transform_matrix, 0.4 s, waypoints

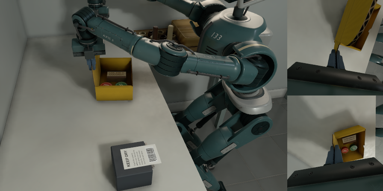R 579 -211 190, 0 20 -98, -99 12 3, 2. L 592 73 191, -2 -21 -98, -100 -5 3, 2. Base. Camera 508 917 718, -11 -77 -62, -99 11 3
right matrix: -0.120 -0.993 -0.002 0.579 -0.972 0.117 0.204 -0.211 -0.202 0.026 -0.979 0.190; gripper: 0.002
left matrix: 0.053 -0.998 -0.015 0.592 -0.976 -0.049 -0.213 0.073 0.212 0.026 -0.977 0.191; gripper: 0.002
base: 0.000 0.000 0.000

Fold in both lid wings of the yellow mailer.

right matrix: -0.408 -0.910 0.072 0.566 -0.892 0.414 0.183 -0.207 -0.196 0.011 -0.981 0.189; gripper: 0.000
left matrix: 0.343 -0.937 0.061 0.579 -0.916 -0.348 -0.201 0.069 0.210 0.013 -0.978 0.191; gripper: 0.000
